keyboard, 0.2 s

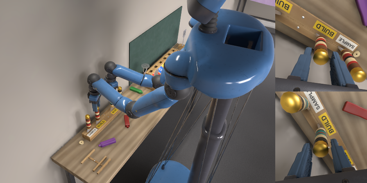R -144 1117 1307, 0 100 0, 61 0 -79, 38. L -231 1116 1173, 0 100 0, -21 0 -98, 38. Base. Camera 1296, 2 64 77, 100 -3 0

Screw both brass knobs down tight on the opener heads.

R> q10 x38 L> q10 x38
